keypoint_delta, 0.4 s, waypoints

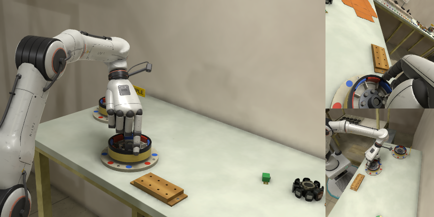R -81 629 1285, 0 100 -1, 30 -1 -95, 93, tips 20 -10 176, 21 145 177, 9 65 87, -15 62 78, -32 60 71. Base. Camera 1544, 1 37 93, 100 -4 0

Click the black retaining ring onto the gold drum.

R500498501506499486494499514t502519503i500486503m500500500r500499501l501499502 B501500500
